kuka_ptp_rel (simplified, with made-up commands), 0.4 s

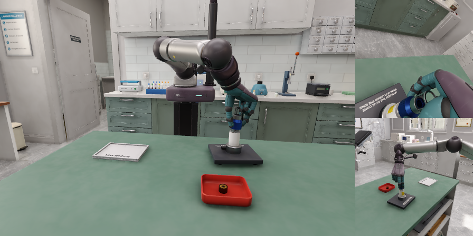R joints 10 77 68 47 -29 87 -98, 607 212 964, 0 0 -100, -61 79 0, 28, tips 15 25 124, 24 68 125, 6 68 125, -10 42 56, -22 42 51. Torso joints 719. Camera 1222 88 1131, -96 -11 -25, -11 99 1

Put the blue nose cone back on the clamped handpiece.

PTP_REL {A1 8.35, A2 -4.07, A3 -0.69, A4 15.14, A5 1.34, A6 -20.17, A7 20.02}
GRIP(13.7)
SET_thumb({thumb_x 1.8, thumb_y 0.3, thumb_z -0.2})
